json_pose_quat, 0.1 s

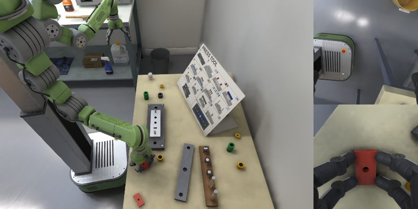R 370 -403 16, 0 0 -100, 81 58 0, 22, tips 18 -19 146, 18 19 146, -18 19 146, -18 -19 146. L 316 427 162, 0 0 -100, 100 8 0, 126, tips 18 74 147, 18 -74 147, -18 -74 147, -18 74 147. Base. Camera 417 -811 927, 6 63 -77, 99 -16 -5
{"right": {"position": [0.370, -0.403, 0.016], "rotation": [0.001, -0.459, -0.889, 0.000], "gripper": 0.022, "thumb": [0.018, -0.019, 0.146], "index": [0.018, 0.019, 0.146], "middle": [-0.018, 0.019, 0.146], "ring": [-0.018, -0.019, 0.146]}, "left": {"position": [0.316, 0.427, 0.162], "rotation": [0.002, 0.678, 0.735, -0.001], "gripper": 0.126, "thumb": [0.018, 0.074, 0.147], "index": [0.018, -0.074, 0.147], "middle": [-0.018, -0.074, 0.147], "ring": [-0.018, 0.074, 0.147]}, "base": [0.000, 0.000, 0.000]}

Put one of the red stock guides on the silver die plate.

{"right": {"position": [0.371, -0.402, 0.038], "rotation": [0.000, -0.459, -0.889, -0.001], "gripper": 0.008, "thumb": [0.018, -0.007, 0.142], "index": [0.018, 0.002, 0.139], "middle": [-0.018, 0.002, 0.139], "ring": [-0.018, -0.001, 0.139]}}
